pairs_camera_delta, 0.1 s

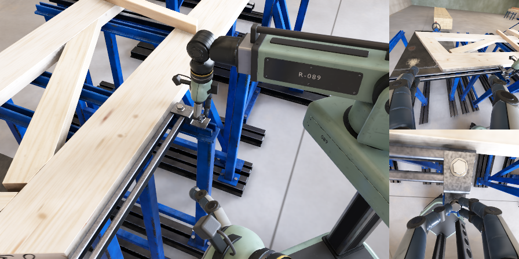R 19 -43 1015, 0 65 76, 28 -73 63, 11, tips 0 -12 145, 12 16 147, -12 16 146. L -39 142 463, -71 -7 71, 58 -63 52, 126, tips 0 75 145, 12 -74 147, -12 -74 147. Camera 782, 1 -68 -73

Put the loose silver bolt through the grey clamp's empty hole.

R: position x=+0 y=+4 z=+5 rotation rx=+0.0 ry=+0.0 rz=+0.0 grip=-10 thumb thumb_x=+0 thumb_y=+8 thumb_z=-3 index index_x=+0 index_y=-9 index_z=-3 middle middle_x=+0 middle_y=-8 middle_z=-3 | L: position x=+0 y=+0 z=+0
